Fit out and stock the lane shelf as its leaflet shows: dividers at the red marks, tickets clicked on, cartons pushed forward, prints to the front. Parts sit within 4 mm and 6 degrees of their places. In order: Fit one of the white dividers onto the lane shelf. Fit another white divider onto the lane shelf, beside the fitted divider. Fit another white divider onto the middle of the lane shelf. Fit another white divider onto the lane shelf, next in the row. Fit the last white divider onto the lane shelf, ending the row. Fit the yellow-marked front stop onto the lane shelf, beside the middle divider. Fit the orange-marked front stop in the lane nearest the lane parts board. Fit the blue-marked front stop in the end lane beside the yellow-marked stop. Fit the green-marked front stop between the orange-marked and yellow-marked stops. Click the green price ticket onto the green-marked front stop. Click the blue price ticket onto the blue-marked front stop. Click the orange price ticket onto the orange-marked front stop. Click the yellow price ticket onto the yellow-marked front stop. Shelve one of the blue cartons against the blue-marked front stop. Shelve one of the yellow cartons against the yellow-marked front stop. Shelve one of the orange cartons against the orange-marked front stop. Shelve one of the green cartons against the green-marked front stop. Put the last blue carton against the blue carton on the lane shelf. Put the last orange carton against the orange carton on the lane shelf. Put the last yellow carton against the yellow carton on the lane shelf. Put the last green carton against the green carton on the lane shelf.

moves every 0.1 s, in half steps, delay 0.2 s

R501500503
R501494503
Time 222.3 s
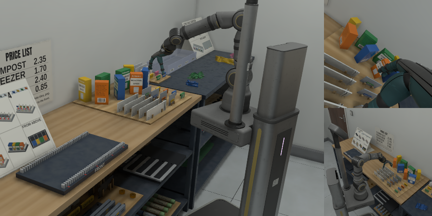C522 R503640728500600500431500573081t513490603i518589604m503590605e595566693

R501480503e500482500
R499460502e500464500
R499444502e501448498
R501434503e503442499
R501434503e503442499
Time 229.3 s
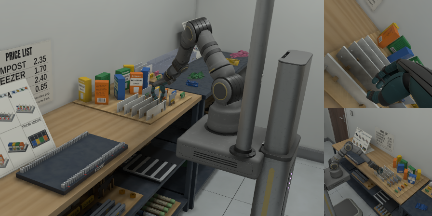C522 R507669706503600506412500547016t513525604i518554605m504553605e542571637

R501546498e488524519
R500542500
R500528500
R500516500
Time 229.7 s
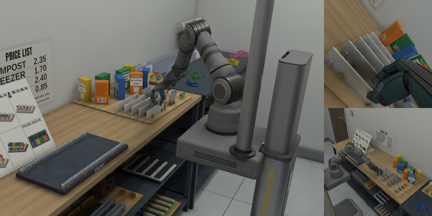C522 R507677706503600507412500548016t513525604i518554605m504553605e541575639

hold
hold
hold
Rt500506500i500494500m500494500
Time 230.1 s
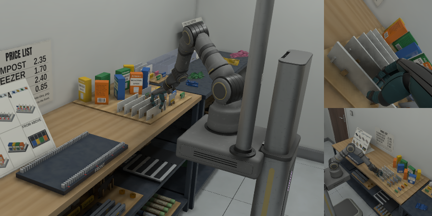C522 R507679706503600507412500548016t513525604i518554605m504553605e540576640

Rt501508500i500490499m500490498
hold
hold
Rt500503500
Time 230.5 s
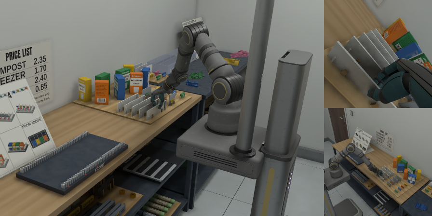C522 R507679706503600507412500548002t513531605i518546605m503546604e540576640

Rt500505499i500497499m500497499
Rt499507498i499496498m500496498
Rt499508498i499495498m501495499
Rt500510497i499494498m501495498
Rt500511496m501495497
hold
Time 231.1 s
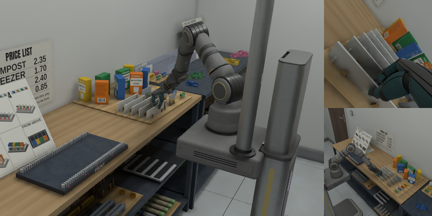C522 R507679706503600507412500547000t513532605i517544605m504544605e540576640

hold
R500482500
R498462499
R493438495497500501500
R485424485493500501500
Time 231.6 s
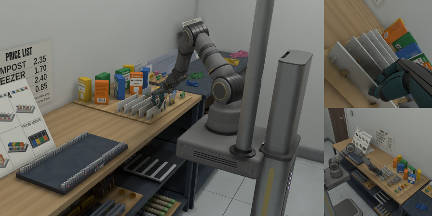C522 R507677706503600507412499547000t513532605i517544605m505544604e540575639

R463412465481500503500
R438406443472500503500
R421402425463502504500
R412404412458502502500
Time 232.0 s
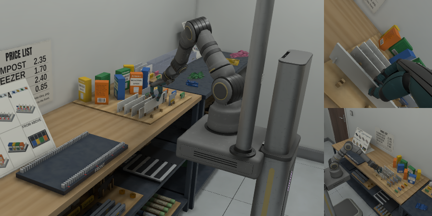C522 R502665702501600500412501547000t513532605i517544605m505544604e541569633

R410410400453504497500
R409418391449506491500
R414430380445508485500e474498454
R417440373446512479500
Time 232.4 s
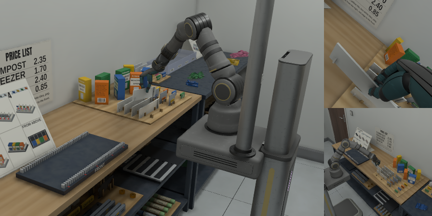C522 R488651686501597477413512547000t513532605i517544605m505544604e540565625

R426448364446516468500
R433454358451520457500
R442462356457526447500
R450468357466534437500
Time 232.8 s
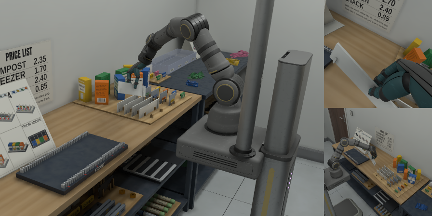C522 R476642665511586450419537546000t513532605i517544605m505544604e535565618

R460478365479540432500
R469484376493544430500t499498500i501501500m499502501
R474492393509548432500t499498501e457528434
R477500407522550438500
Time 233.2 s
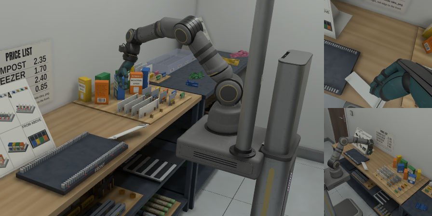C522 R470637643527571435447568551000t512535604i517543604m504542603e529568610

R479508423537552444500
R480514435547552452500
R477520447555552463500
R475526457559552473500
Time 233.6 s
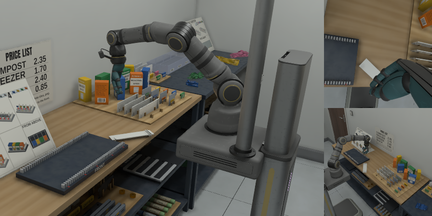C522 R466638630532571437486569571000t511533605i518543604m504544603e523573599

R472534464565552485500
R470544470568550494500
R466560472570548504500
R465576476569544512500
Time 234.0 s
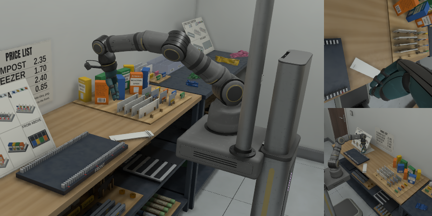C522 R462643624526585455516542589000t511533605i518544604m504544603e519579589

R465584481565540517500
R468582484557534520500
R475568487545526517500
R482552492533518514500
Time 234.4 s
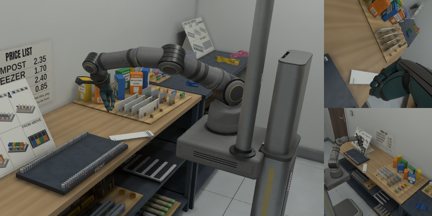C522 R456656621513598483535511593000t511533605i518544604m504544603e516590578

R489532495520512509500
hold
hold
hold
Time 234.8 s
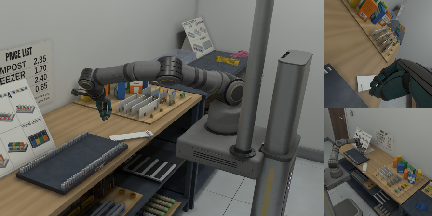C522 R453662620507600497543500590000t511533605i518544604m504544603e514596575

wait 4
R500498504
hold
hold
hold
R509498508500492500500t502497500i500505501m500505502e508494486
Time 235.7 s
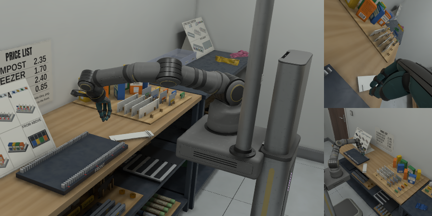C522 R453663620506600497543500590000t511533605i518544604m504544603e514597575

R522498516499484502500t502492500i500510501m500511502
R538500527499470502500t501486500i500515501m500515501
R555504539500456504500t500483500i500517500m500516500
R571512552500442504500t500481500i500518500m500517500
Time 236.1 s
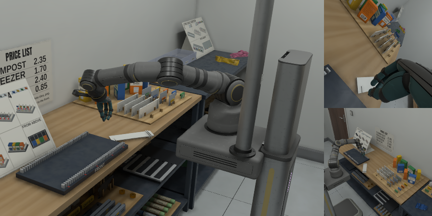C522 R456663622506600497537500593014t513526605i518552605m504553605e517594572

R585522560499430506500t500484500i500516500m500515500
R595536567499424506500m500510500
R598548566499422506500
R591556561500428504500
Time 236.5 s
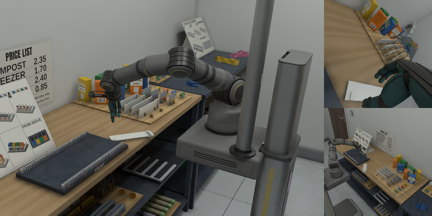C522 R467665631503600499504501600052t512507605i518572605m503572605e526582567

R579556554502436505500
R561548539502450505500
R544536530500464504500
R527522518
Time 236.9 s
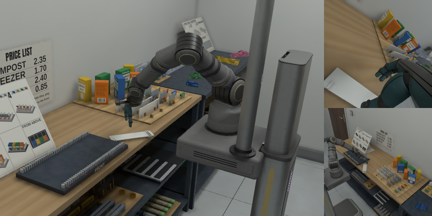C522 R480674639501600500468501595056t512505605i518574605m503573605e529574573

R513512510499490502500
hold
R501500503500498500500
hold
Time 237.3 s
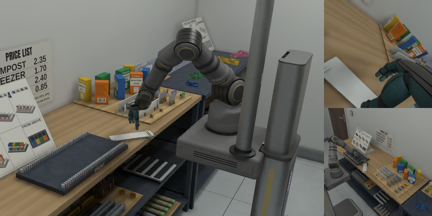C522 R483677641500600500460500591056t512505605i518574605m503573605e529572577

hold
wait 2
Re501496507
hold
Re503492514
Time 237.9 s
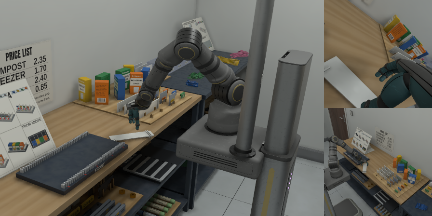C522 R483677642500600500459500591056t512505605i518574605m503573605e529572577

hold
Re503490519
Re502488520
Re504486526
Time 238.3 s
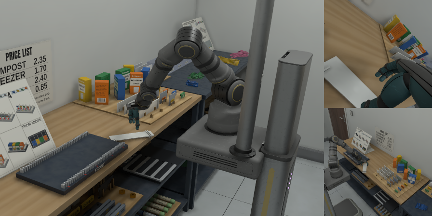C522 R483677642500600500459500591056t512505605i518574605m503573605e529571579

Re503486528
R501500503e507484535
Re508480547
Re511476561
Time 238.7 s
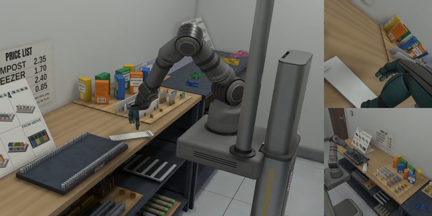C522 R483677641500600500459500591056t512505605i518574605m503573605e530569583

R499500502e512474573
Re515476581
R497498501e516480579
Re514486558
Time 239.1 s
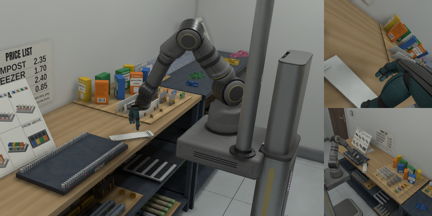C522 R483677642501600500460500591056t512505605i518574605m503573605e532565593

R497496501
hold
hold
hold
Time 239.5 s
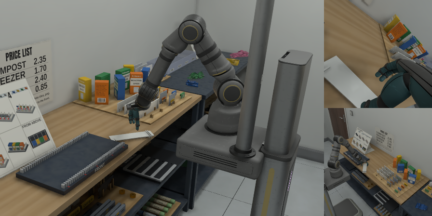C522 R483677641500600500459500591056t512505605i518574605m503573605e533563600

hold
R499514502
R497528501
R496542500500502500500
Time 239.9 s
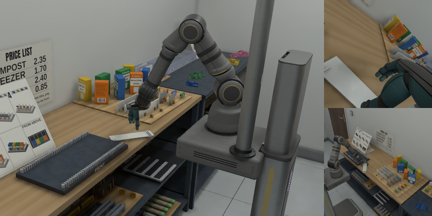C522 R483677642500600500459500591056t512505605i518574605m503573605e533563600

R494548499
R496546500
R497540501
R499534502
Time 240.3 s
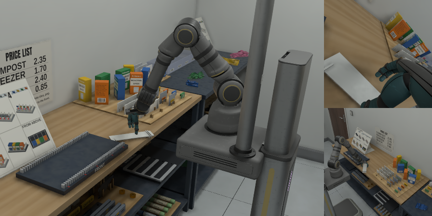C522 R482684641500600500460500592056t512505605i518574605m503573605e527568600

R499530502
hold
hold
R500504500
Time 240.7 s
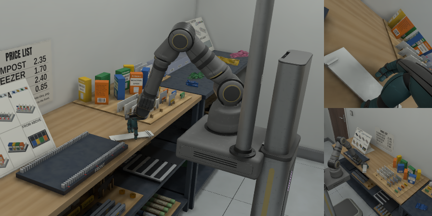C522 R482689642500600500460500592056t512505605i518574605m503573605e524572600

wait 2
Rt500501500i500497500m500497501
Rt500504500i500495500m500495501
Rm500495500
Ri500495500m500495500
Rt500503500i500495500m500495500
Rt500504500i500495500m500495500
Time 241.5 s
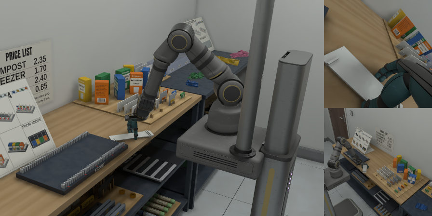C522 R482689642500600500460499592051t512506605i518569605m503571605e524572599

Ri500495500m500495500
Rt501499500i499500500m500495500
Rt501503500i500498500m500499500
Rt501508500i500495500m500499500
Rt501513499i500492499m500497499
Rt501513499
Rt501513499i500491499m500495499
Ri500491499
hold
Rt500513499
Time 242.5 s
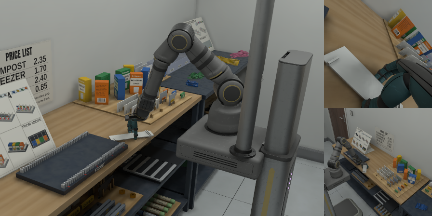C522 R482689642500600500460500592046t513508605i518566605m503567605e524572600

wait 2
R500494500
R500482500
R500470500
R501460503
R501460503
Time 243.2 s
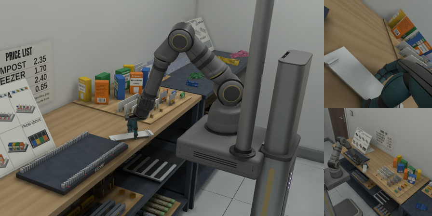C522 R482687641500600500460500592045t512508605i518566605m503567605e525570599

R501464503
R502474501
hold
hold
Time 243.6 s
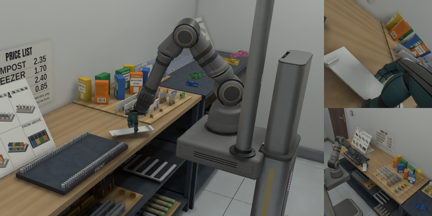C522 R482681641500600500460500592045t512508605i518566605m503567605e529566600

hold
hold
R493490501500508500500
R486480498500516500500
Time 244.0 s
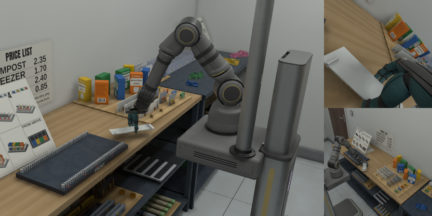C522 R482681641500600500460500592045t512508605i518566605m503567605e530566600

R473468493500532500500
R464460487499546502500
R455462478499560502500
R447468475499570502500
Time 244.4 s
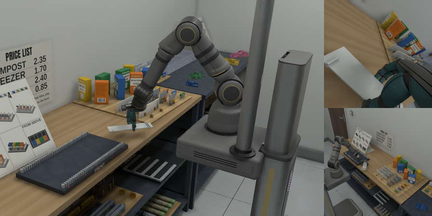C522 R479677641499600501473499596045t512508605i518566605m503567605e531565601

R443486471500576500500
R443504471500578500500
R447522471500574500500
R454532476499566502500
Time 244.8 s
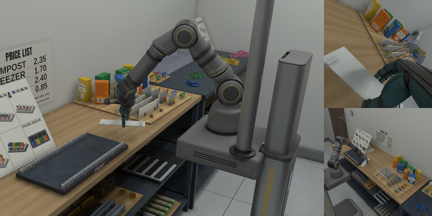C522 R470673637499600501511499599045t512508605i518566605m503567605e525571601

R463532480499550502500
R472528488499536502500
R483518493499522502500
hold
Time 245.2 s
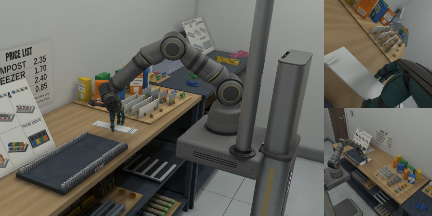C522 R464678634499600502541499591045t512508605i518566605m503567605e516582600

hold
hold
hold
R501510503
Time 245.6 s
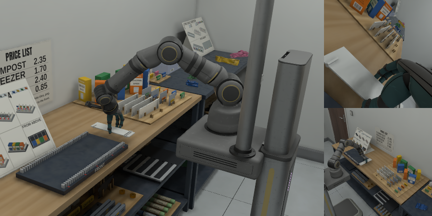C522 R462679633498600501546499589045t512508605i518566605m503567605e515584600

R501522503
R501534503501500498500
R501538503
R501536503
R501532503
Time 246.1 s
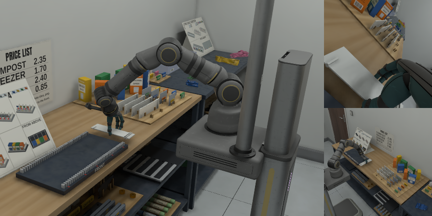C522 R462683633499600502546499589045t512508605i518566605m503567605e513587600

R501526503
R501522503
hold
hold
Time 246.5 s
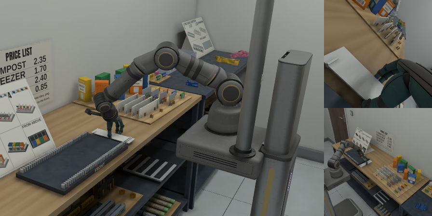C522 R463688633499600502546499589045t512508605i518566605m503567605e512590600

hold
hold
Rt501507500i499496500m500498500
Rt501500500i500499500m500499500
R500502500t500499500i500501500m500501500
